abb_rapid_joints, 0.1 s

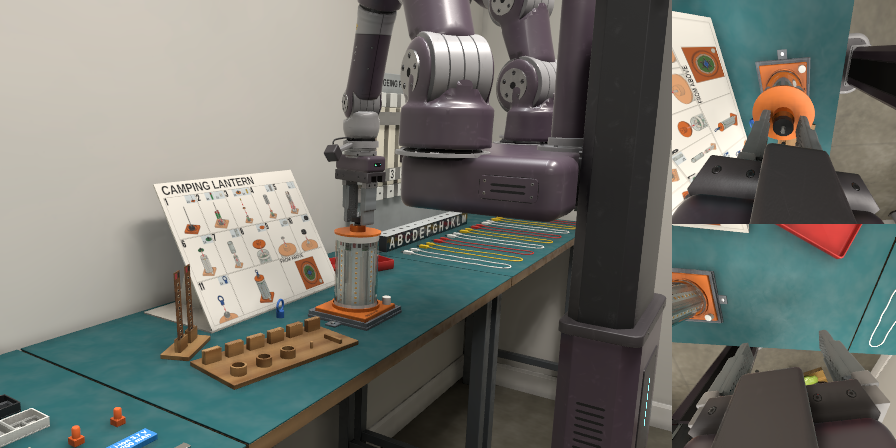R joints 21 15 35 112 -1 18 -36, 338 -299 218, -1 0 -100, 27 -96 0, 94. L joints -40 25 35 95 0 25 -65, 344 -47 202, 0 0 -100, -97 25 0, 38. Torso joints 818. Base. Camera -304 978 407, 56 -81 -18, -82 -57 2
T_ROB_R: MoveAbsJ [21.3,15.0,35.2,112.4,-0.5,17.8,-36.3], vmax, fine, tool0;
T_ROB_R: g_MoveTo 94.0;
T_ROB_L: MoveAbsJ [-39.7,24.5,35.0,95.5,0.2,24.7,-65.1], vmax, fine, tool0;
T_ROB_L: g_MoveTo 38.1;
Set_torso [818.1];
Set_base [0.0,0.0,0.0];

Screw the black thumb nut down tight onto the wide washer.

T_ROB_L: MoveAbsJ [-39.6,24.6,34.8,95.3,-0.2,25.0,-35.2], vmax, fine, tool0;
Set_base [-0.1,-0.2,0.0];
